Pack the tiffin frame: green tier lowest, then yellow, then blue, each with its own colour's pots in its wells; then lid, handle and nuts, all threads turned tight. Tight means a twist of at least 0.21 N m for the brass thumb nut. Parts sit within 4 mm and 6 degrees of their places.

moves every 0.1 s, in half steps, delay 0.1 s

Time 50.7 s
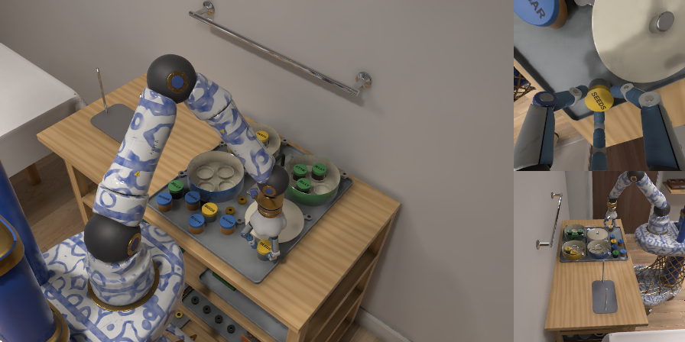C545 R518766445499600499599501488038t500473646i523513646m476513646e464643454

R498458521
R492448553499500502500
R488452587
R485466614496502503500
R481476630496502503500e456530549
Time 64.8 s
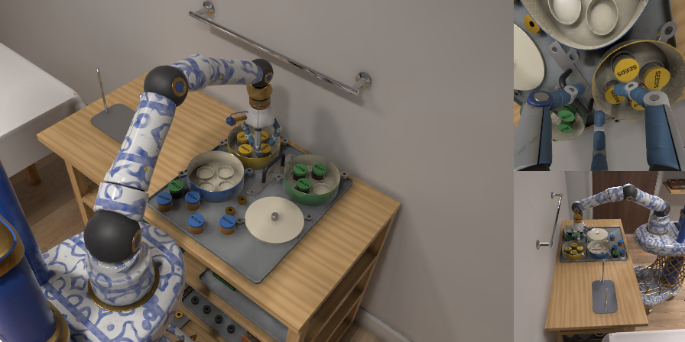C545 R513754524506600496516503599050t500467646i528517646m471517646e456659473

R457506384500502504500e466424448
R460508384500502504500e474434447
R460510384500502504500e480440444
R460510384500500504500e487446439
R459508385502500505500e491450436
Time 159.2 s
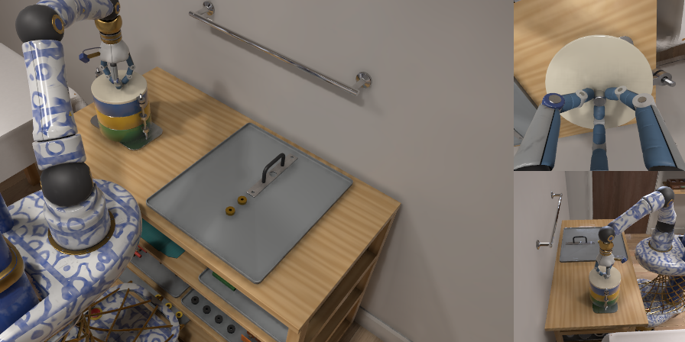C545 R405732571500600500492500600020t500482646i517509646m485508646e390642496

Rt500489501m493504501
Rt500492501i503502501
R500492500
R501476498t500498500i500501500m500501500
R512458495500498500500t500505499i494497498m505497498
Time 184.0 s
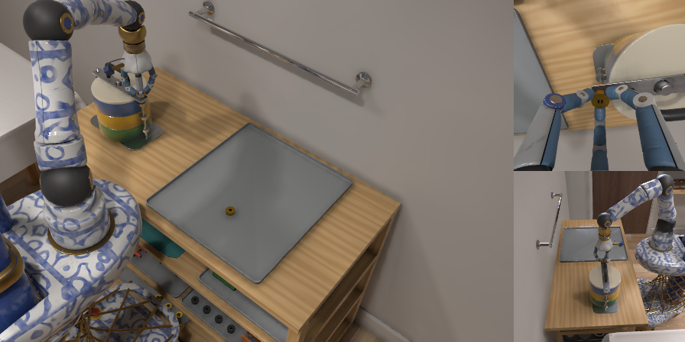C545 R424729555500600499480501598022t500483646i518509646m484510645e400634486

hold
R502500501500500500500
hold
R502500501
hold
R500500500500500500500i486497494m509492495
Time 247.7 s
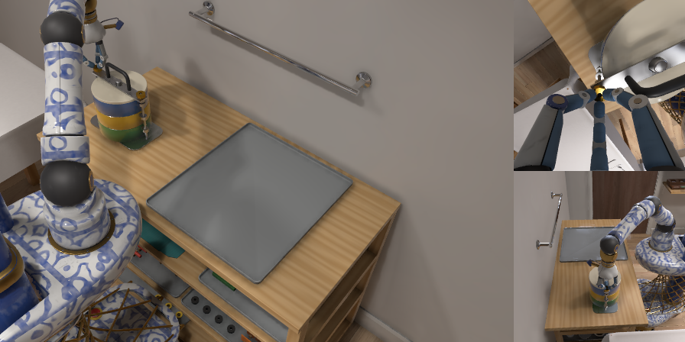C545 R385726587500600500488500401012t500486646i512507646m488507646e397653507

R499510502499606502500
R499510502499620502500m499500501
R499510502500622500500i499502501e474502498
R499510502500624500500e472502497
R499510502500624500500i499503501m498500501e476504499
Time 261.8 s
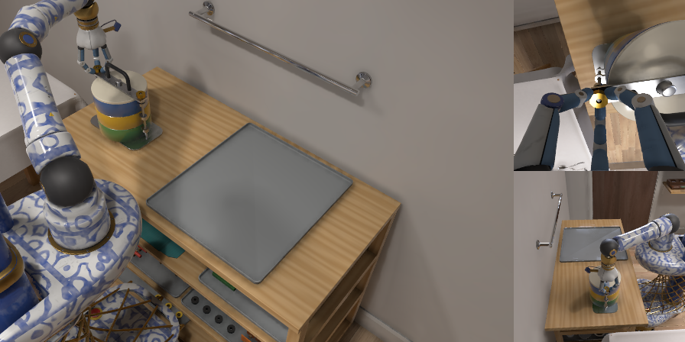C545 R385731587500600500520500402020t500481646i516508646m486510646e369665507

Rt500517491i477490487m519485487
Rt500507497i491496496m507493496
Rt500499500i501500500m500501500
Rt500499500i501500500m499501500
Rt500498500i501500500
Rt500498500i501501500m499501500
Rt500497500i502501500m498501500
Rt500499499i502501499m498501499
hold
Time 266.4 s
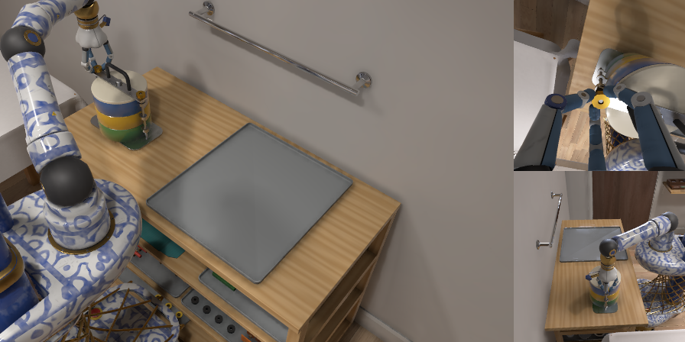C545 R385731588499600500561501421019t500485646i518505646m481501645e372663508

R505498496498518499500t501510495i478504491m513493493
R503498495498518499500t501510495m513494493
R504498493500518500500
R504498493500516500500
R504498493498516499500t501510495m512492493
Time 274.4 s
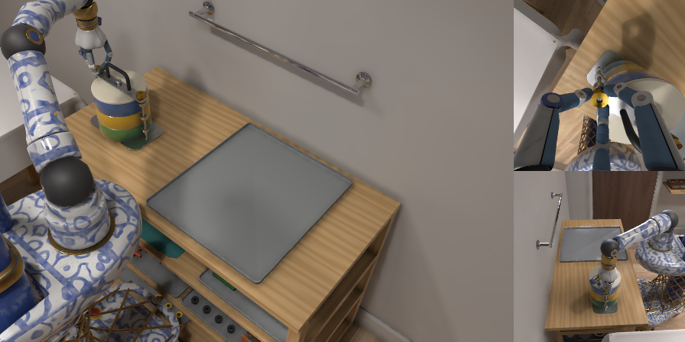C545 R385731586501600499585499448021t500481645i519504646m491513645e373661507

Rt501520489i466496481m514472484
Rt501520490i467495481m515473484
Rt500510495i485495493m508487493
Rt500499500i500500501m501500500
Ri501501500m499500500
Rt500499500i501501500m498501500
Rt500498500i501502500m498500500
Rt500497500i502502500m497500500
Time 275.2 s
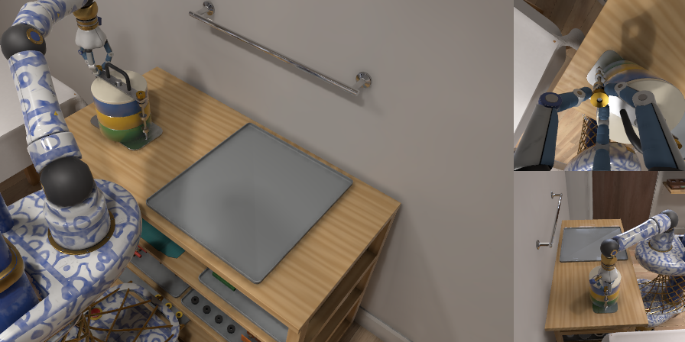C545 R385731586500600499585499447027t500477646i522506647m489515645e373661507

Rm497500500
Rm496500500
Rt500502499
hold
R500490500t500502500
R500474500
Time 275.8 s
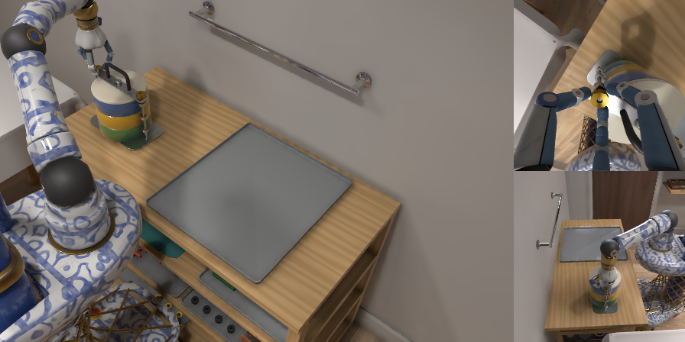C545 R385730586500600499585499447029t500478645i523507647m485515645e373661507

R502446501500498500500t500499501i500502500m497501501
R501420498500492500500t500498501i499504500m495499501
R509422491500478500500i499504500m495498501
R524442481500462500500i499503500m496498501
R546468463500444500500t500499500i499502500
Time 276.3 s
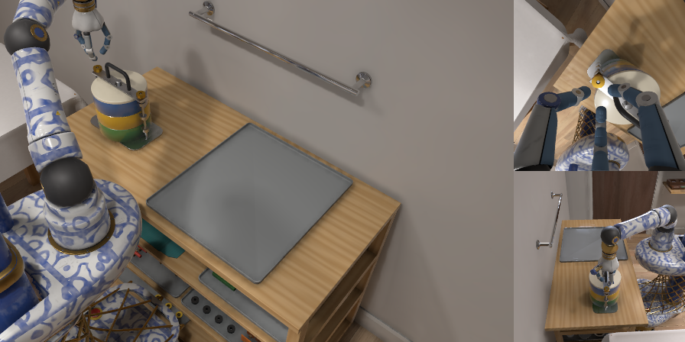C545 R387714585500600500592499461032t500476646i522511647m480513646e377655504

R567488445498430499500t500499500m498499501
R579496436498422499500e521444452
R582500435498418499500i500501500e528446451
R583500433498418499500e535448451
R584500431498418499500e541452452
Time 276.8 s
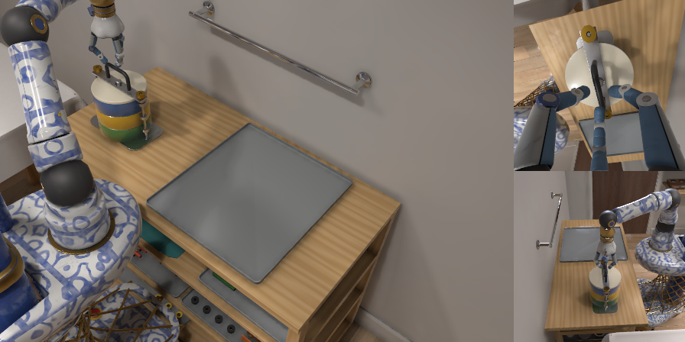C545 R408712569500600500595500531034t500475646i522512647m478513647e385640491

R579500436498422499500e542460454
R574504442499428497500e541468461
R555524456499438497500e531482476
R528550476498450499500e515496497
R511560492500466500500e505506512
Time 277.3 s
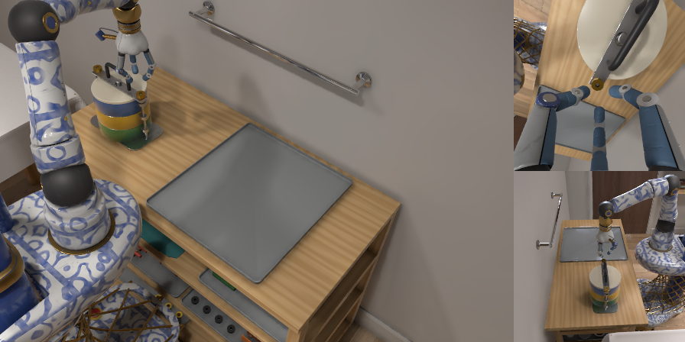C545 R424718556500600500559500580034t500475646i522513647m478513647e394633483

R503550499
R501530498
R500512500
R500502500500500500500
hold
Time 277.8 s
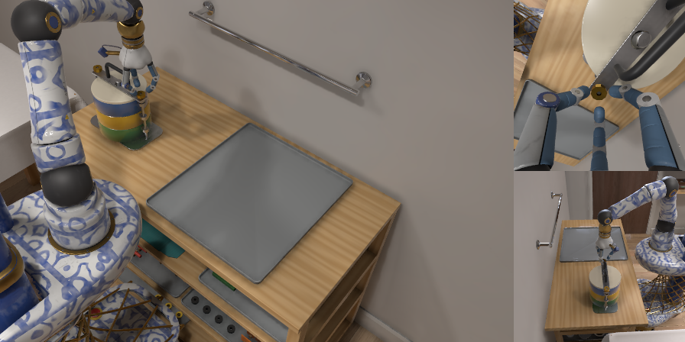C545 R424725556500600500554500584034t500475646i522513647m478513647e393634485

hold
R500510500
R502520501
R501524503498498499500
R500522500
R500514500
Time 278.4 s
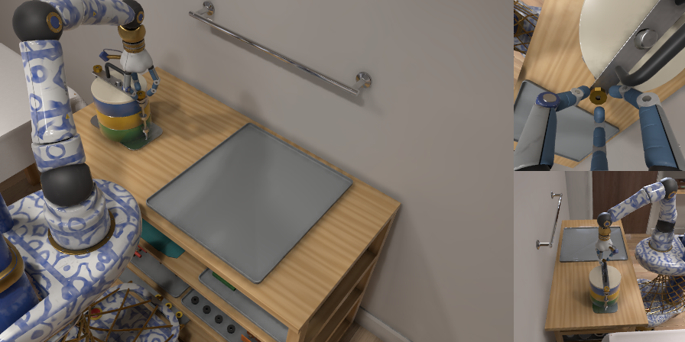C545 R424730556501600499553500585034t500475646i522513647m478513647e393636488

hold
hold
Rt500502500i497499500m503498500
Rt500505500i495498500m505497500
Rm505497500
Rt500499500i495497500m505497500
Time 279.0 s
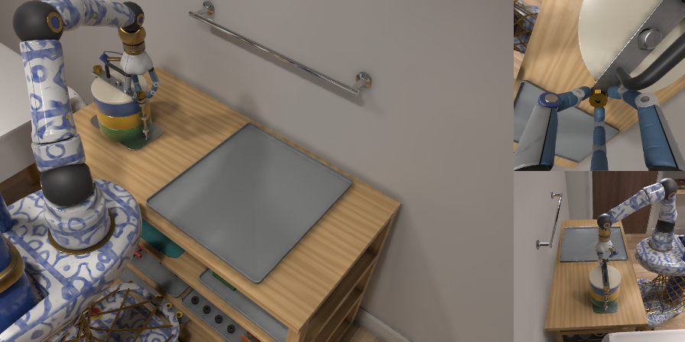C545 R424730556501600499553500585027t500478647i518511647m482510647e393636488

Rt500501499i499499499m502499499
Rt500511496i489493494m512493493
Rt500521491i479488487m522487486
R500500500t500527486i471483479m530483478
R500500500500502500500
R501498503500516500500t500524486m528484479
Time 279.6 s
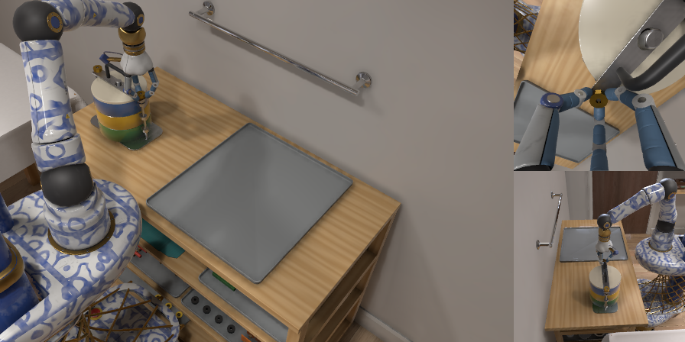C545 R424730556501600499553500585020t500480646i515509645m485509646e393636488

R501498503500532500500t500523488i473485481m527484481
R499498502502540501500m526484481
R500498500502540501500
R502498501500540500500t500522488i473489483m525482482
R502498501500540500500t500519490i475492486m520482485
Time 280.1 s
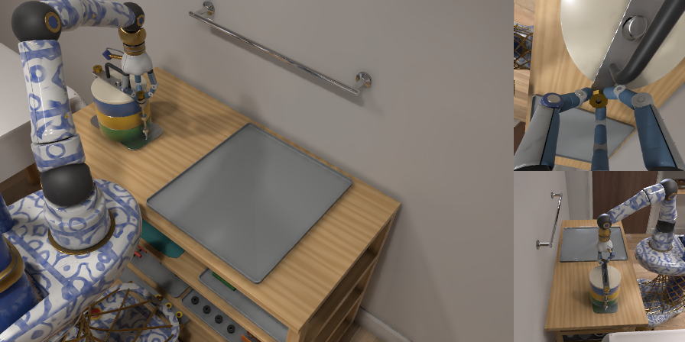C545 R424730556500600499576500565020t500481646i517505645m487512646e391637489

R502498501500540500500t500515492i478496489m515483488
R500498500500540500500t500517491i476496487m517481486
R500498500500540500500t500519489i474495485m520480484e485506503
R501498498500540500500t500521489i473494484m522479483
R501498498500540500500i472494484m522478482
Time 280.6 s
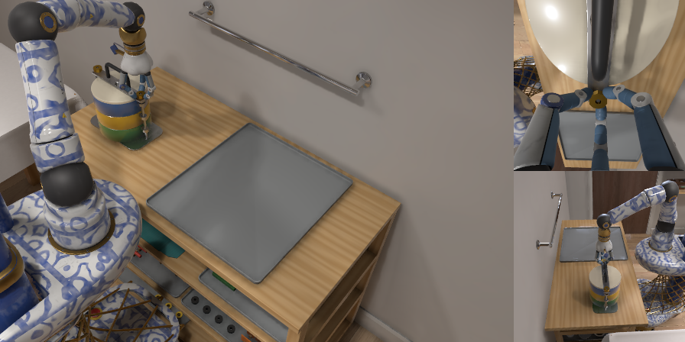C545 R424730556500600499594500533020t500481646i516505645m486511646e388638490

R501498498500540500500t500521489i471494483m522477481
R501498498500540500500i471495483
R501498498500540500500
R501498498500540500500
R501498498500540500500i471495483m521476481
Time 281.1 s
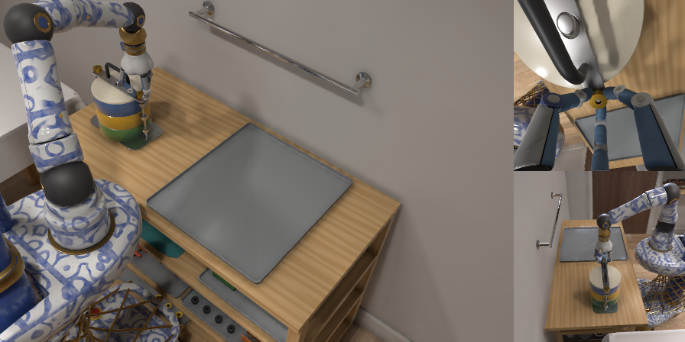C545 R424731556500600499600500497020t500481646i516506645m486511646e386639491

R501498498500540500500
R501498498502536501500i470496483e484508505
R500498500500524500500
hold
hold
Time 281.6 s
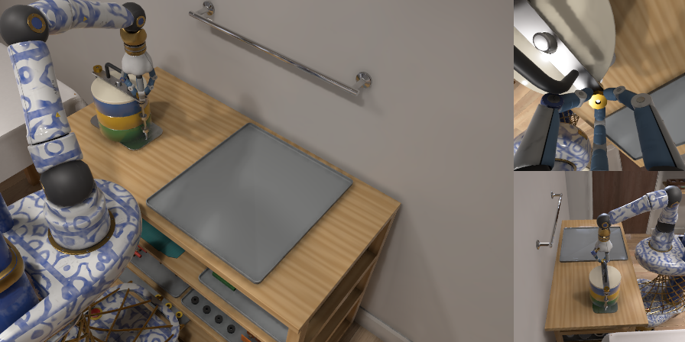C545 R424731556500600499595500469020t500481646i514508645m484510646e383641492

R499498497
Rt500516492i481492489m520485487
Rt500506498i492499497m507493497
Rt500499500i501500500m499500500
Rt500499500i501501500m499500500
Rt500498499m498500499
Rt500498499i501502499m498500499
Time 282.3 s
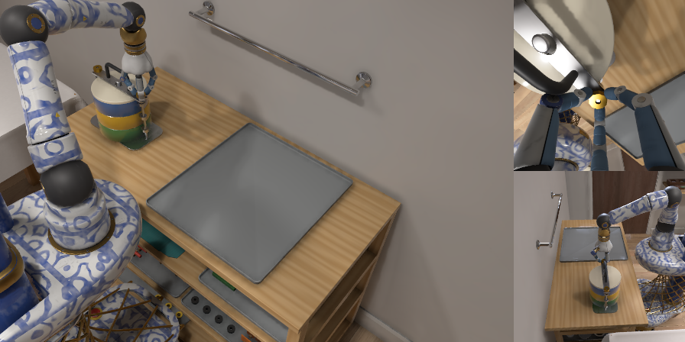C545 R424730556500600499595500468025t500478646i517508646m482511646e383641492

Rt500497500m498501500
Rt500498500i501502499
R500500500500492500500t500501500
R500500500500450500500t500501500
R500500500500406500500i502501501m499501500
R502500501500386500500t500499500i503501501
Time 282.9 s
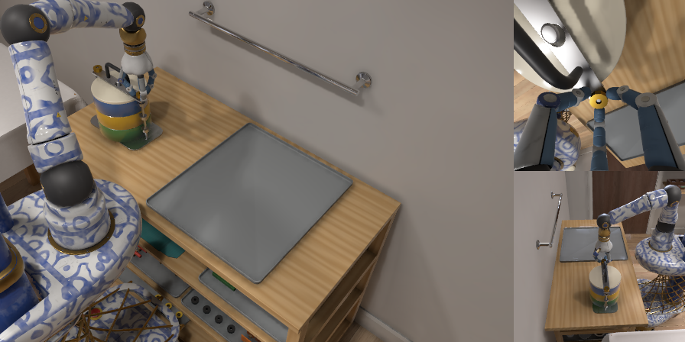C545 R424731556500600499600500504028t500477646i518510645m480512646e386639491

R500498500500382500500t500498500i503502501m499501500
R499498502500380500500t500498501m499500500
R499500502502388501500i501501501e523490492
R500500500500430500500
hold
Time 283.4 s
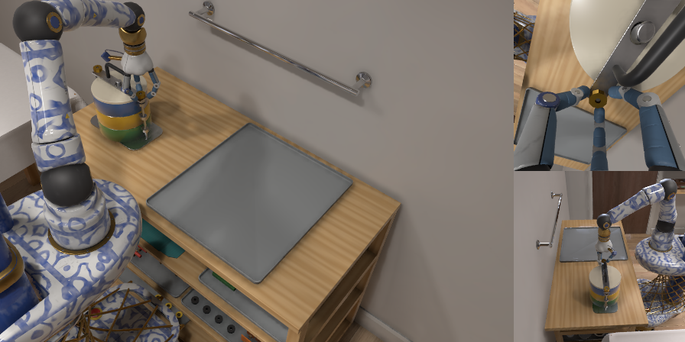C545 R424730556500600499554501584033t500475647i521512646m479512646e393636488

R500500500500496500500i501500500
R500500500
hold
Rt500503500i499499501m502499500
Rt500505500i497498500m504498500
Rt500505500
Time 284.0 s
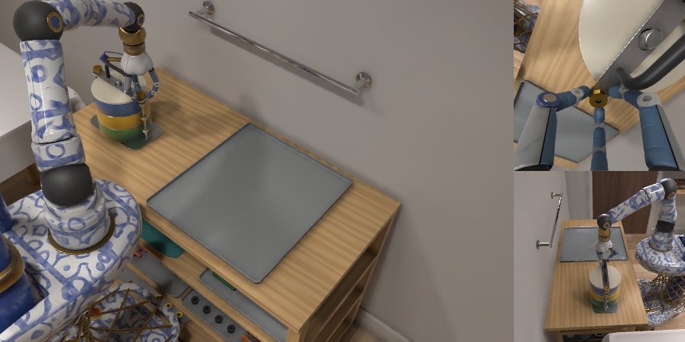C545 R424730556500600499553500585031t500477647i521512646m480512646e393636488

Rt500505500i496497500m504498500
Rt500500499i496498500m504498500
Rt500499499i496498500m504498500
Rt500506498i496498498m504497498
Rt500515494i486492492m514491491
Rt500523490i477487485m524486484
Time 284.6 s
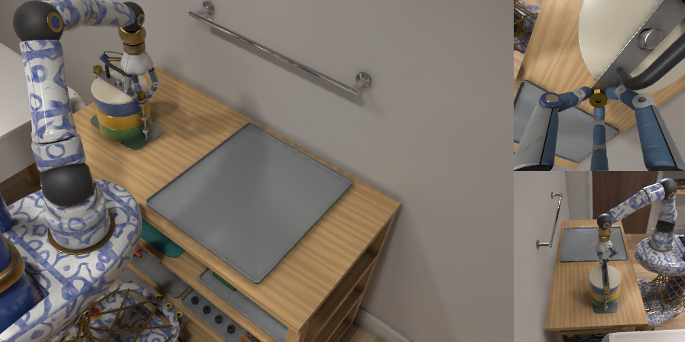C545 R424730556500600499553500585023t500479647i517509646m483510647e393636488

Rt500524487i474485482m527484481
R502498501500504500500t500523488i476485483m524485483
R502498501500516500500t500522489i477485484m523485484
R500498500500530500500t500521489i478485485
R500498500502538501500m521484485
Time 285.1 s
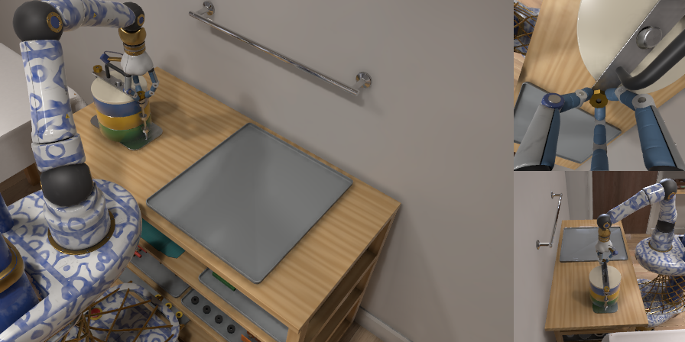C545 R424731556500600499559501580020t500481646i516509646m486510645e393636488

R499498502502540501500i477487485
R499498502500542500500i476489485m518482486
R499498502500540500500
R499498502501530498500t500520490m517482487
R499498502501520498500
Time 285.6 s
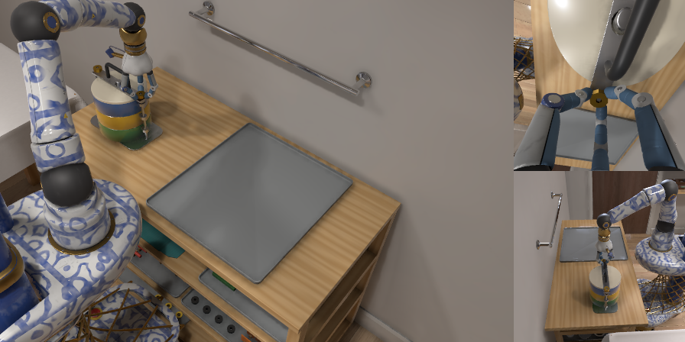C545 R424731556500600499584501555020t500481646i516508646m487511645e391637489

R501498503500516500500
R501500503500514500500i477489486m517482486
R499500502500514500500
R499500502500514500500
R499498502500514500500
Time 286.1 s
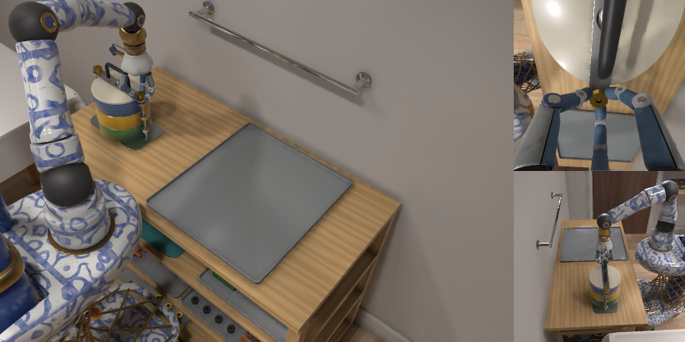C545 R424730556500600499590501543020t500481646i516508646m487510646e390637489

R499498502501514498500i477490486m516481486
R499500502501514498500
R501500503500514500500
R501500503500514500500
R499498502501514498500
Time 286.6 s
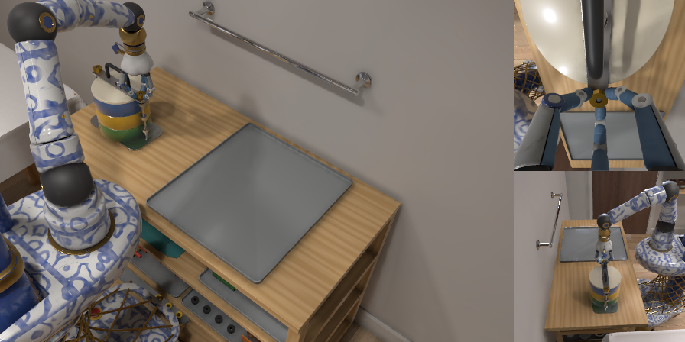C545 R424730556500600499595501532020t500481646i516508646m486510646e389638490

R499498502503514499500m516480486
R501500503502516501500
R501500503500516500500e491506504
R501498503500514500500
R499498502500514500500
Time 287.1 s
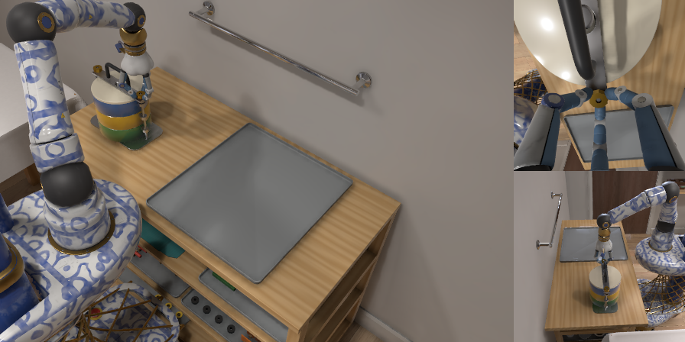C545 R424730556500600499598501520020t500481646i516508646m486510646e388638490

R500498500500516500500
R500498500501526498500
R500500500501536498500
R499500502500540500500
R499500502500540500500
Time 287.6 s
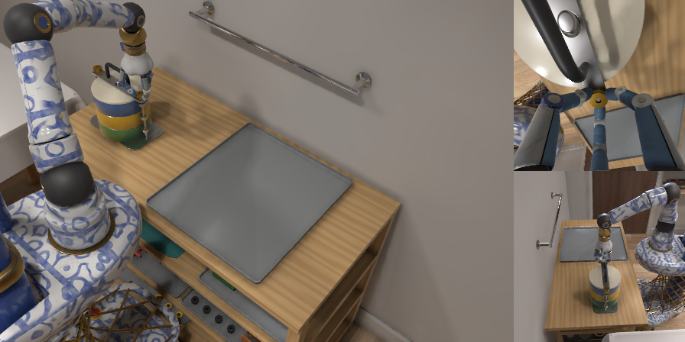C545 R424731555500600499600500498020t500481646i515509646m485509646e386639490

R499500502500540500500i479489487m516479486
R502500501500538500500
R501500503500524500500
R499500502501510498500
hold
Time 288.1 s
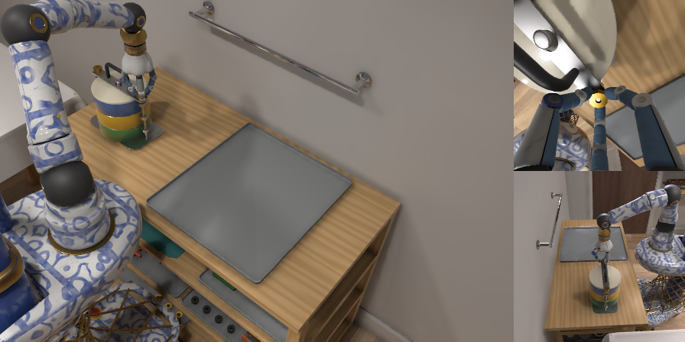C545 R424731555499600499595501470020t500481646i516508646m485509646e384640491

hold
Rt500515493i483492491m515487490
Rt500505498i494497497m504494497
Rt500499500i501500500m499500500
Rt500499500i501500500m499500500
Rt500498500i501500500m499500500
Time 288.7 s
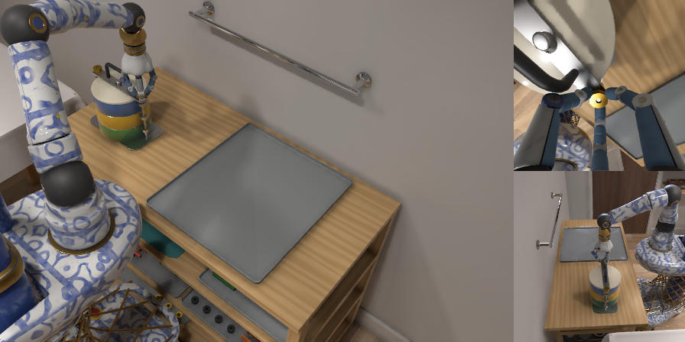C545 R424730556500600500595500469024t500479647i517509646m484511646e384640491

Rt500498500i502501500m498500500
Rt500496500i503501500m497501500
Rt500496500
Rt500496500
hold
R500500500500492500500e496502503
